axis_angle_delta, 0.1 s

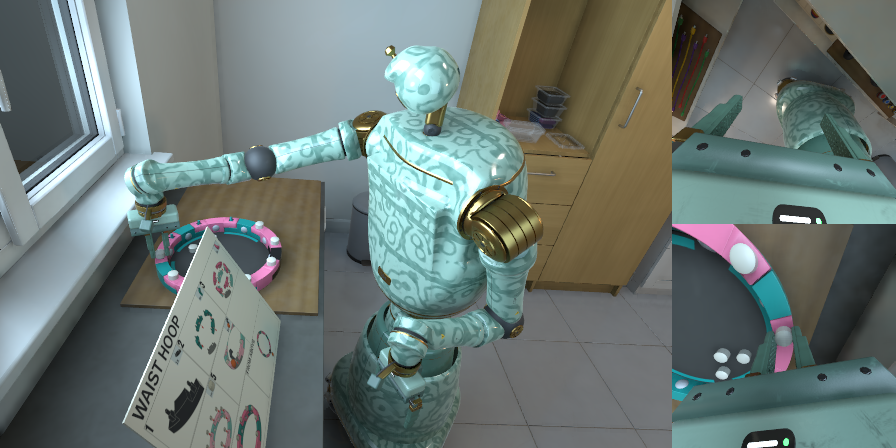R 664 -287 847, 0 1 -100, 100 -1 0, 23. L 254 237 690, 0 0 -100, 0 -100 0, 110. Base. Camera 697 665 1533, -42 -73 -54, -89 45 8

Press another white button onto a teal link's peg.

right position: 0.0 0.1 -0.6; rotation: -0.93 0.15 0.34 0.1; gripper: 0.0
left position: 0.0 0.0 0.0
base: 0.0 0.0 0.0
